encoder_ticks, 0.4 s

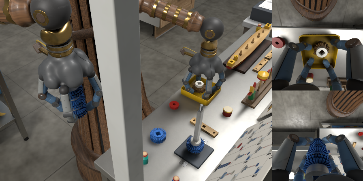R joints 72 53 -100 116 53 -98 -23, 547 -299 282, 0 0 -100, 38 92 0, 50, tips 0 -33 176, 33 0 176, 0 37 177, -37 0 177. L joints -89 37 131 102 -28 -77 -63, 425 238 26, 0 0 -100, -93 36 0, 84, tips 0 72 179, 43 3 179, 0 -32 181, -42 0 179. Torso joints 653. Base. Camera 1134 -376 832, -68 30 -66, 43 90 -3
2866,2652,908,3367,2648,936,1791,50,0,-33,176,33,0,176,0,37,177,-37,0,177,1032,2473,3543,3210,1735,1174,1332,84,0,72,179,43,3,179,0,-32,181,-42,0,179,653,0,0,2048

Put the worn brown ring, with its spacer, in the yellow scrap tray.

2867,2653,908,3368,2648,935,1791,36,-1,-11,165,0,4,157,-4,-7,149,7,6,148,1027,2478,3548,3226,1735,1166,1326,84,0,67,179,35,0,179,0,-36,179,-36,0,179,653,0,0,2048
